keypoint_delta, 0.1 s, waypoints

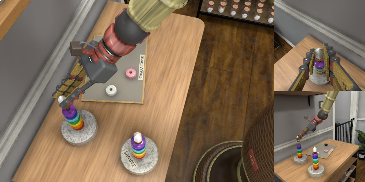R -220 605 328, -70 64 -31, -40 0 92, 19. Camera 830, -3 87 49, 100 4 0

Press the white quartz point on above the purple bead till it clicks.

R501513499496500510504500492
